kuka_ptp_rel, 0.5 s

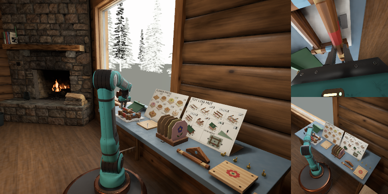R joints -43 -14 121 14 60 -49, 389 371 95, 2 32 -95, -100 7 0, 23. Base. Camera -448 -938 540, 63 74 -21, 76 -64 3

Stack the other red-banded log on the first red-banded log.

PTP_REL {A1 0.04, A2 0.03, A3 0.11, A4 0.03, A5 -0.12, A6 -0.08}
GRIP(0.4)
